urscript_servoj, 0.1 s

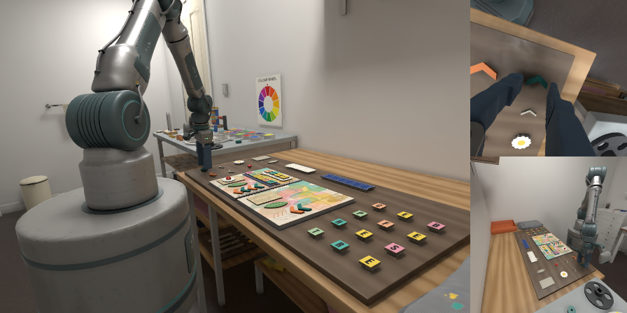R joints -64 35 113 16 25 33, 238 486 49, -5 16 -99, -29 94 17, 46. Torso joints 136. Camera 186 -606 319, 17 96 -23, 98 -19 -7
servoj([-1.1132, 0.6073, 1.9797, 0.2744, 0.4430, 0.5702])
rq_move(126)
set_torso([0.136])

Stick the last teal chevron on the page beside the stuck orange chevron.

servoj([-1.1147, 0.6320, 1.9768, 0.2873, 0.4223, 0.5576])
